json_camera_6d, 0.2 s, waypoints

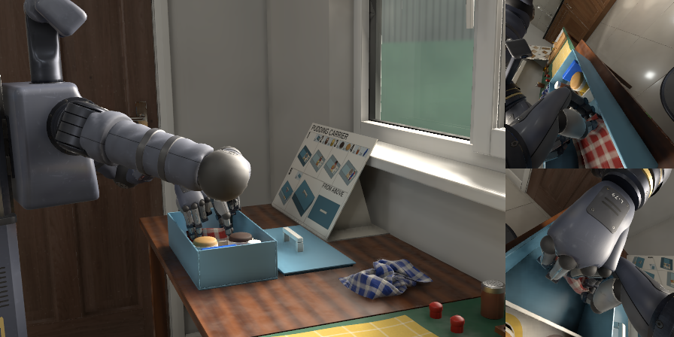R -67 156 1592, 19 95 23, -31 -17 94, 0, tips 15 31 123, 21 44 124, 5 41 122, -10 43 56, -22 42 51. L -146 163 1566, 22 94 25, -31 -17 93, 0, tips 14 -37 125, 23 -51 124, 6 -49 126, -10 -43 56, -22 -41 51. Base. Camera 508, -3 -98 -19
{"right": {"position": [-0.067, 0.156, 1.592], "rotation": [-0.931, 0.253, -0.263, -0.309, -0.168, 0.936], "gripper": 0.000, "thumb": [0.015, 0.031, 0.123], "index": [0.021, 0.044, 0.124], "middle": [0.005, 0.041, 0.122], "ring": [-0.010, 0.043, 0.056], "little": [-0.022, 0.042, 0.051]}, "left": {"position": [-0.146, 0.163, 1.566], "rotation": [-0.924, 0.283, -0.255, -0.311, -0.174, 0.934], "gripper": 0.000, "thumb": [0.014, -0.037, 0.125], "index": [0.023, -0.051, 0.124], "middle": [0.006, -0.049, 0.126], "ring": [-0.010, -0.043, 0.056], "little": [-0.022, -0.041, 0.051]}, "base": [0.000, 0.000, 0.000]}

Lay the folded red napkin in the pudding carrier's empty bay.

{"right": {"position": [-0.061, 0.173, 1.579], "rotation": [-0.930, 0.255, -0.264, -0.309, -0.156, 0.938], "gripper": 0.000, "thumb": [0.018, 0.054, 0.115], "index": [0.019, 0.034, 0.119], "middle": [0.004, 0.034, 0.117], "ring": [-0.010, 0.043, 0.056], "little": [-0.021, 0.042, 0.051]}, "left": {"position": [-0.140, 0.180, 1.555], "rotation": [-0.921, 0.292, -0.257, -0.311, -0.157, 0.937], "gripper": 0.000, "thumb": [0.018, -0.066, 0.111], "index": [0.021, -0.040, 0.119], "middle": [0.005, -0.033, 0.117], "ring": [-0.010, -0.043, 0.056], "little": [-0.021, -0.041, 0.051]}, "base": [0.000, 0.000, 0.000]}
